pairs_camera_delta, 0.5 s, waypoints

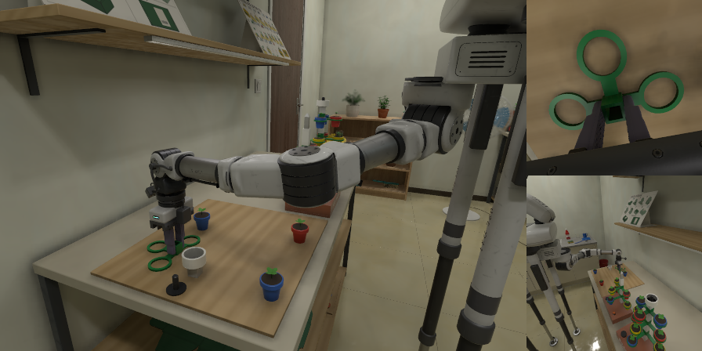R -227 183 765, -1 95 30, 40 -27 88, 25. Base. Camera 434, 1 -95 -30

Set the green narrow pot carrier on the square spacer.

position x=+14 y=-51 z=-2 rotation rx=-0.1 ry=+10.6 rz=+3.4 grip=-5 | base forward=+0 left=+0 turn_left=+0.0
